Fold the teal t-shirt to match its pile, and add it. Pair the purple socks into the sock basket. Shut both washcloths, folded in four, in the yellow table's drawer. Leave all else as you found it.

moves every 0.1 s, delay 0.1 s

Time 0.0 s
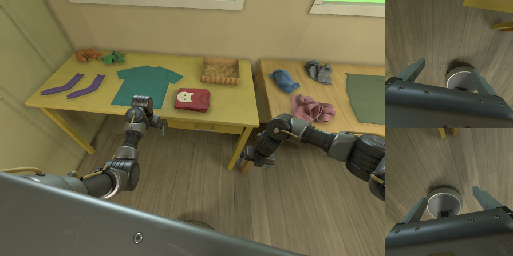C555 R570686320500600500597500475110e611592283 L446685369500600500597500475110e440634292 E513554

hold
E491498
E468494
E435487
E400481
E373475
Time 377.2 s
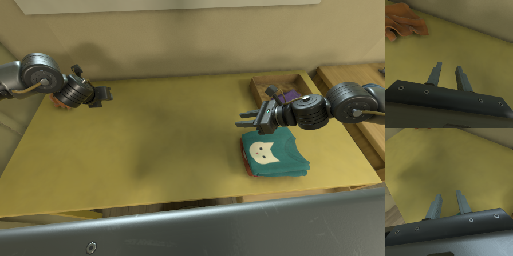C558 R542623329436567537550500587034e644563282 L408629365490578562599500515034e363563288 E494557

L471513527500496500500
L471514526499496500500
L470515526499496500500
L471516525499495499500
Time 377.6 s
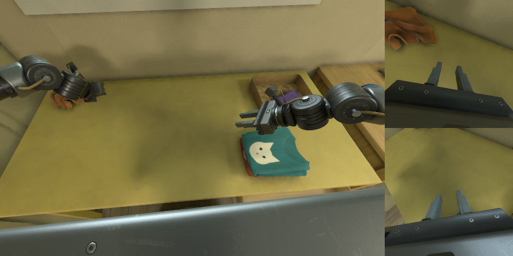C558 R542624329436567537550500587034e644563282 L395635377487578561598500521034e364565288 E494557

L472518525499494499500
L473518526499493499500
L473520525498493500500
L473521525497492499500
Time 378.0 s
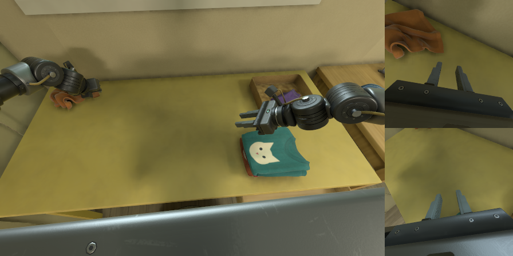C558 R542624329436567537550500587034e644563282 L384642387483580558596500528034e369568293 E494557

L475522525497492499500
L477522523497491499500
L483521517497492499500
L488518512497493499500
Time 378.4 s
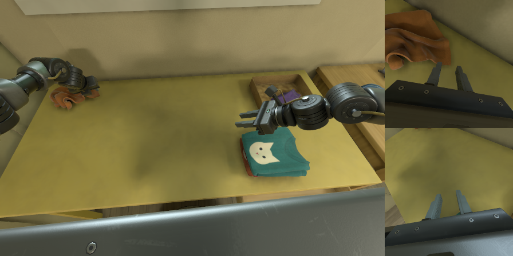C558 R542624329436567537550500587034e644563282 L374650397478582552592500539034e383573302 E494557

L494510506498495500500
L499503503
hold
hold
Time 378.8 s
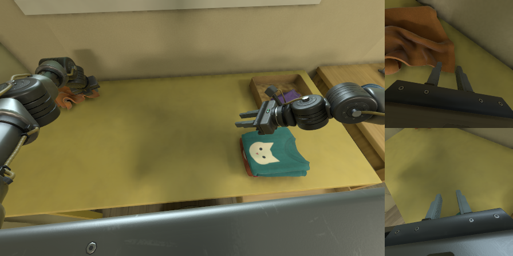C558 R542624329436567537550500587034e644563281 L370655400475584548589500545034e400576310 E494557

hold
hold
L500502500501500500500
L500504500502499501500
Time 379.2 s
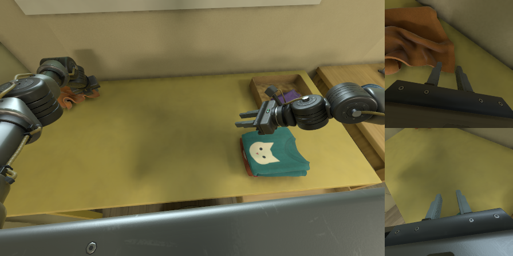C558 R542624329436567537550500587034e644563282 L370655401475584548589500545034e402576310 E494557

L498506500503499501500
L498507500503499501500
L498508500504499502500
L500508501504499502500
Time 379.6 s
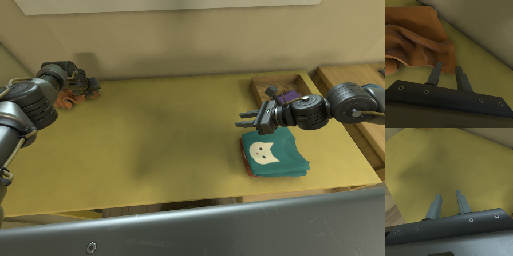C558 R542624329436567537550500587034e644563282 L370657401473582551589500546034e397578308 E494557

L499507500504499502500
L499507500504499502500
L499506500503499502500
L498505500502499501500
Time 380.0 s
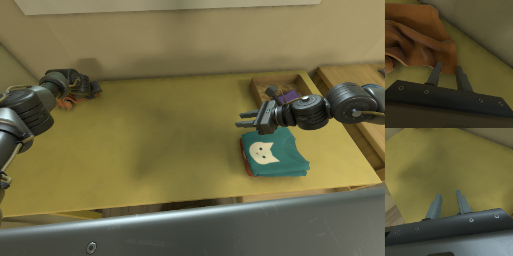C558 R542624329436567537550500587034e644563282 L369660401470578555588500548034e394581305 E494557

hold
hold
hold
hold
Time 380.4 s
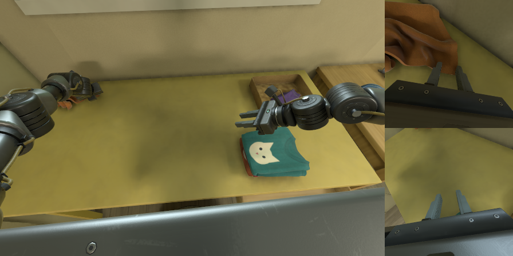C558 R542624329436567537550500587034e644563282 L369661401469577556587500548034e394582305 E494557

hold
L500501500500500500495
hold
L499501500
hold
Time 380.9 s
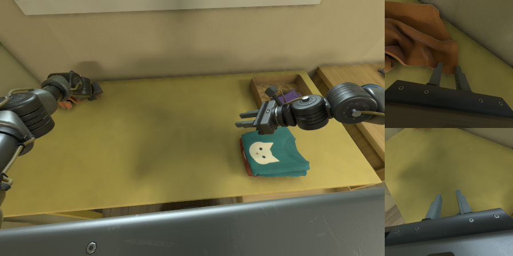C558 R542624329436567537550500587034e644563282 L369661401469577556587500548029e394582305 E494557

hold
L500501500500500500496
hold
L500501500500500500495
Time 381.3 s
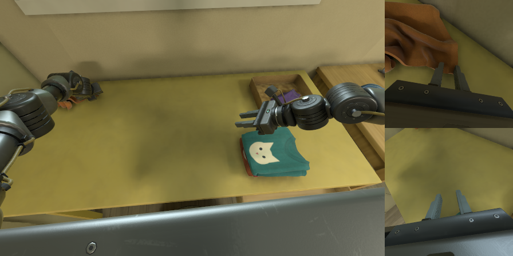C558 R542624329436567537550500587034e644563282 L369661401469577556587500548025e394582305 E494557

L499501499
L499501499500500500496
hold
hold
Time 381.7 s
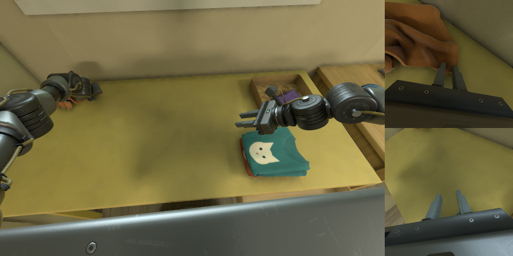C558 R542624329436567537550500587034e644563282 L368661401469577556587500549017e393582304 E494557

L499501500500500500495
hold
hold
L500501499500500500497
